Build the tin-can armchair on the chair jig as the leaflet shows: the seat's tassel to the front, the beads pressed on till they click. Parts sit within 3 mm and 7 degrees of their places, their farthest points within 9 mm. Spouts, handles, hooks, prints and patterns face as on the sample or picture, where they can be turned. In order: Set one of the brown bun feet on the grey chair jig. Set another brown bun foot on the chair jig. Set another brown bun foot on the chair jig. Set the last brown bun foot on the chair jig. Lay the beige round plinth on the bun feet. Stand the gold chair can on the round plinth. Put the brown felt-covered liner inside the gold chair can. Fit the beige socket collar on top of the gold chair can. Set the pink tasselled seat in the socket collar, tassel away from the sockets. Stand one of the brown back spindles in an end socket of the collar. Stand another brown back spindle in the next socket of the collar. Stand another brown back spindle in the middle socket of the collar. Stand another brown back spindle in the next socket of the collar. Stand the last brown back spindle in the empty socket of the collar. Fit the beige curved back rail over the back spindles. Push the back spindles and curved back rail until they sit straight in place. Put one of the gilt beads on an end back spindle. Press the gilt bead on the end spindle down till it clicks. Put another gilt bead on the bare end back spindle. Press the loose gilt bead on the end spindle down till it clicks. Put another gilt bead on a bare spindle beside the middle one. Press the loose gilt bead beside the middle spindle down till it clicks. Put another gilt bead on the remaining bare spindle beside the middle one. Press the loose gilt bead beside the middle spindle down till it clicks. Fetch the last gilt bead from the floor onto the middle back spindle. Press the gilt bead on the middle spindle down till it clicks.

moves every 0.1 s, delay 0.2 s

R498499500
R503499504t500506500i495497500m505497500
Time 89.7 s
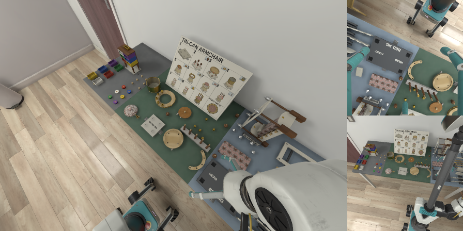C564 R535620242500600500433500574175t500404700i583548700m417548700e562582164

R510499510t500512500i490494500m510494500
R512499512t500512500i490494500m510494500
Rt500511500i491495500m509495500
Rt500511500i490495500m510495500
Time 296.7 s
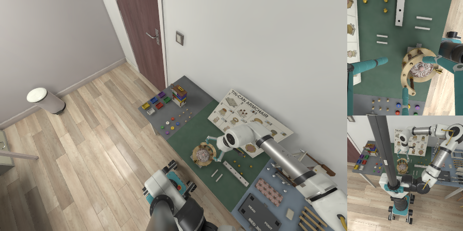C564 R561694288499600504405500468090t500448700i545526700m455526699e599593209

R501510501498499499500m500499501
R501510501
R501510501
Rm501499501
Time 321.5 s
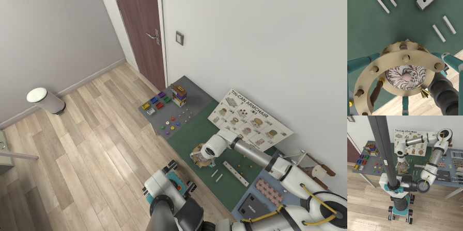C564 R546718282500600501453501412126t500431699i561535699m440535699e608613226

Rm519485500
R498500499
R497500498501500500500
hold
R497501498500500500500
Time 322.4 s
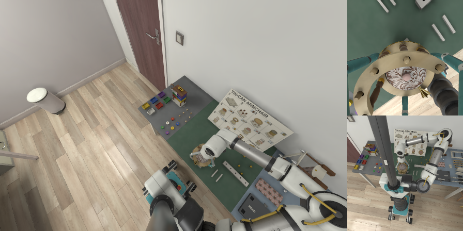C564 R546719281500600501453501412126t500430699i560534700m440534699e608613226

R500501502
hold
hold
hold
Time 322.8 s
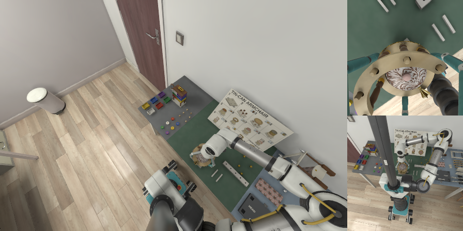C564 R546719282500600500453500412126t500430699i560535700m440535699e608614227

R499500500500500500500
R499499500
R499499501501500500500
R500499502
hold
R500500502499500500500
R500500502
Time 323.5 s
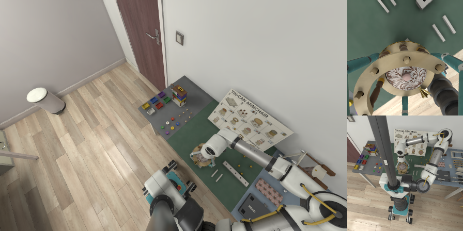C564 R546718282500600501453501412126t500430699i560535700m440535699e608613226

R500500502498500501500
hold
hold
hold
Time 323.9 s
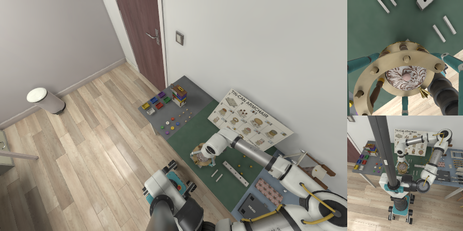C564 R547719282499600500453500412126t500430699i560535700m440535699e608614227

hold
R498500500500500500500
R498500499499500501500
hold
R498500498498500501500
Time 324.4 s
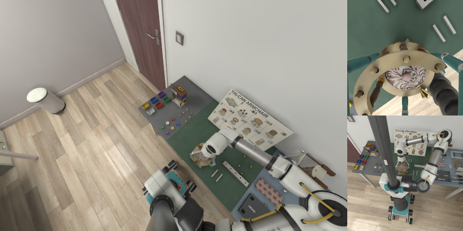C564 R547719283498600499453498412126t500430699i560535700m440535699e608615227

hold
hold
Rt499516501i483490500
R498500500t499512501i487492501m515490501
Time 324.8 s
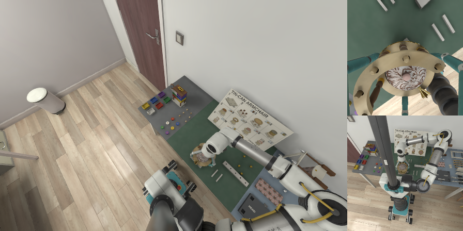C564 R546719282497600497453496412126t500430699i560535700m440534699e609616227

Rt500504501i496497501m505497501
Rt500499500i501500500m499500500
Rt500499500i501501500m499501500
Rt500498500i501501500m498501500
Rt500498500i502501500m498501500
Rt500494500i504503500m496502500
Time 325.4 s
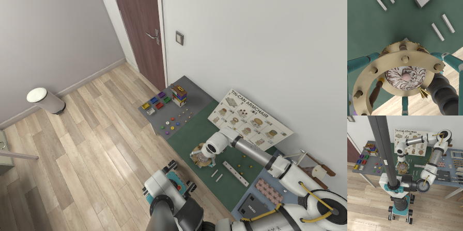C564 R546719282497600497453496412131t500427699i562536700m437536699e609616227

Rt500492500i508505500m493504500
Ri506504500
hold
hold
hold
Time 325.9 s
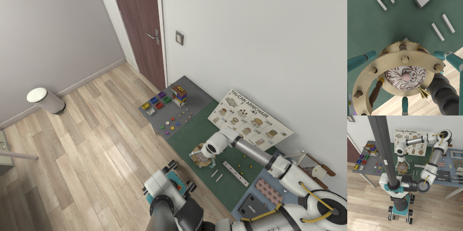C564 R546719282497600497453496412148t500419699i569540700m430540699e609616227

R499491500
R498483500
R498473500
R498467500
R499464500
R499463500e497485485
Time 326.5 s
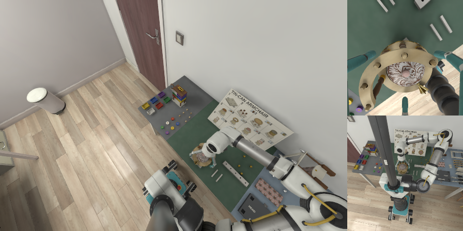C564 R546715282497600497453496412148t500419699i569540700m430540699e608614225

R499463500
R498463500
R498463500
R499465499t500504500i498499500m503499500
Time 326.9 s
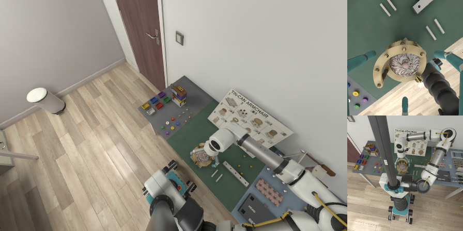C564 R546702282497600497453496412148t500419699i569540700m430540699e607608221

R503471497t500509500i494496500m508496500
R507480494t500513500i491494500m511494500
R513492490t500513500i490494500m511494500
R518502487t500513500i490494500m511494500
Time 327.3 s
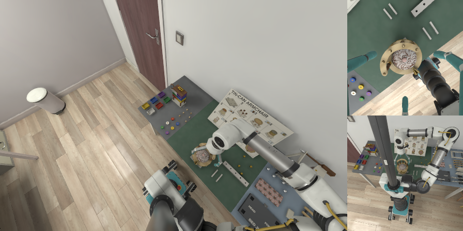C564 R547690281497600497453496412141t500424699i567539700m434539699e606604217

R520509485t500513500i490494500m511493500e512509474
R521511485t500513500i490494500m511493500
R520512485500500499500t500513500i490494500m511493500
R520512486t500512500i490494500m511494500
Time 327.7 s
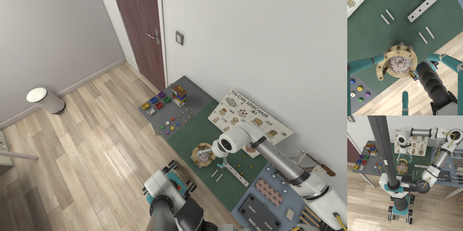C564 R553689277497600497453496412108t500441699i554531700m448530699e608606210

R521513487t500512500i490494500m511494500
R522513488t500512500i490494500m510494500
R522513489501500499500t500512500i489494500m510494500
R522513490t500512500i489494500m510494500
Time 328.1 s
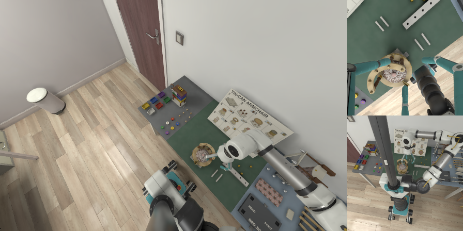C564 R560694272497600497453496412077t500457699i542524700m462522699e612610202

R522513490t500512500i489494500m510494500
R522513491t500511500i489494500m510494500
R523513492t500504500i489494500m509495500
R523513493t500504500i495497500m504498500e505512480
